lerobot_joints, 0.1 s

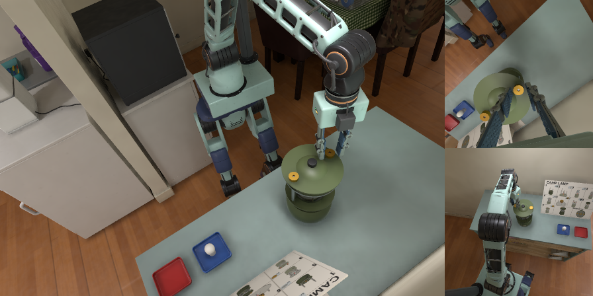R joints -1 24 17 88 -8 68 -145, 532 112 1105, 1 -1 -100, 27 96 -1, 37. Torso joints 394. Base. Camera 878 -192 1706, -63 7 -77, 34 92 -20
{"j1.pos": -0.6, "j2.pos": 24.3, "j3.pos": 16.6, "j4.pos": 88.5, "j5.pos": -8.1, "j6.pos": 68.0, "j7.pos": -145.4, "grip.pos": 26, "t1.pos": 394.0, "forward.pos": 0.0, "left.pos": 0.0, "turn_left.pos": 0.0}

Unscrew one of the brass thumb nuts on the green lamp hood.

{"j1.pos": -0.9, "j2.pos": 24.3, "j3.pos": 16.3, "j4.pos": 88.4, "j5.pos": -8.0, "j6.pos": 68.0, "j7.pos": -143.5, "grip.pos": 26, "t1.pos": 394.0, "forward.pos": -0.1, "left.pos": 0.2, "turn_left.pos": 0.0}
